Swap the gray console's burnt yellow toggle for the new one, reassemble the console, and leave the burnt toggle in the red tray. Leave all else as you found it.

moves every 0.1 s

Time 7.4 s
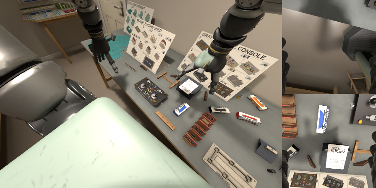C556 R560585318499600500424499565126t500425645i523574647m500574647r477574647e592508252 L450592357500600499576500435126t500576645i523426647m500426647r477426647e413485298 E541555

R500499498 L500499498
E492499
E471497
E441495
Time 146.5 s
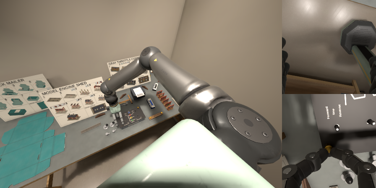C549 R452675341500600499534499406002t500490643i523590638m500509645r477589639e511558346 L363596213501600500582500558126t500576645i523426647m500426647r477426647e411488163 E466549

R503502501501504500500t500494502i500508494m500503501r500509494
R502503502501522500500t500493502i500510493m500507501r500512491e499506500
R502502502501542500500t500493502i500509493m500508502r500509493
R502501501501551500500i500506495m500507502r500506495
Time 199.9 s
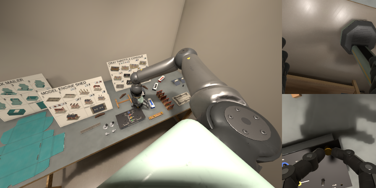C549 R492675360500600500595500531009t500485644i523587641m500511645r477585642e552562352 L363594213501600500582500558126t500576645i523426647m500426647r477426647e412488162 E466549

R501499499500455500500
R501499499500478500500i500495502m500489496r500496502
Ri500495502
hold
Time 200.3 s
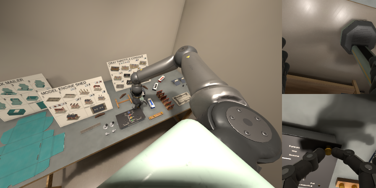C549 R492675360500600500575500567009t500485644i523579644m500511646r477579645e551560352 L363594213501600500582500558126t500576645i523426647m500426647r477426647e412488162 E466549

hold
hold
Rt500504499m500491497r500499500
R501499499500504500500t500501500m500497499
R501499499500524501500t500499500m500501500r500501500e501503500
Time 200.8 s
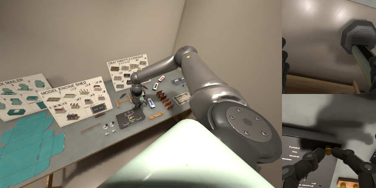C549 R492675360500600500580500561010t500484644i523578645m500512646r477578645e552560352 L363594213501600500582500558126t500576645i523426647m500426647r477426647e412488162 E466549

R500500499500546501500r500501500
R500500499501557501500t500499500m500501500
R501500499501558501500
R501499499501558501500e503509499
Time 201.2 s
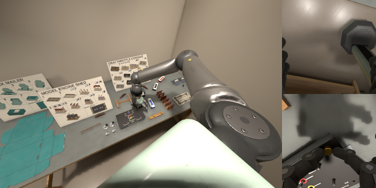C549 R492675360500600500600500492012t500484644i523578645m500513646r477579645e554564352 L363595213501600500582500558126t500576645i523426647m500426647r477426647e412488162 E466549

R501499500500558500500t500498501i500525484r500524484
R501500500500559500500t500502500i500524485m500495499r500522485
R501500499501555501500t500505498i500515491m500491496r500514491
R501500499501533501500t500508497i500495503m500488495r500498502
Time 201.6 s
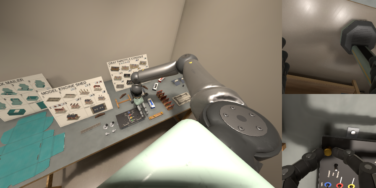C549 R492675360500600500553500415010t500484644i523598633m500511645r477598633e556569351 L363595213501600500582500558126t500576645i523426647m500426647r477426647e412488162 E466549

R501499500500508500500i500494505r500494505
R501499500500477499500i500493505r500494505e493492502
R501499500500453499500i500493504r500494504
R501499499499443500500i500493504
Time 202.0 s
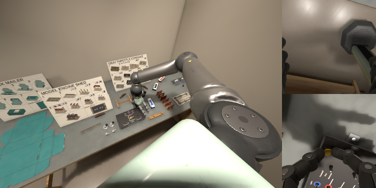C549 R492675360500600500584500445009t500484644i523588640m500511645r477590639e555566352 L363595213501600500582500558126t500576645i523426647m500426647r477426647e412488162 E466549

R501499499499442500500i500493504
R501499500500441499500i500493504
R501499499500441499500
R501498499499441499500i500495503e493487501
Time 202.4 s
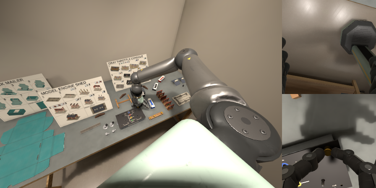C549 R492675360500600501595500531009t500484644i523581644m500511645r477585643e553563352 L363594213501600500582500558126t500576645i523426647m500426647r477426647e412488162 E466549

R501499499499446499500t500505498i500498501m500492497r500503498
R501499499500466500500t500502499i500501499m500497499r500501499
R501499498500492500500t500499500i500503498m500501500r500501500
R501499498500523500500
